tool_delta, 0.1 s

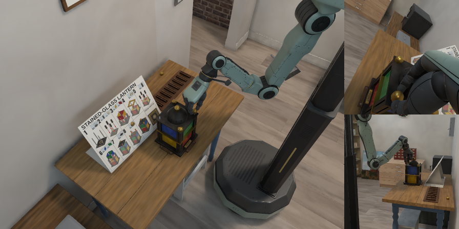R 113 1053 847, 0 100 0, -78 0 -63, 9, tips 20 37 149, 21 75 150, 8 54 76, -13 51 68. Base. Camera 1285, 0 79 61, 100 -1 0

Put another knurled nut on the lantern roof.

R500500505499499500491t501511497i501489496m500500500r500500500 B500500500
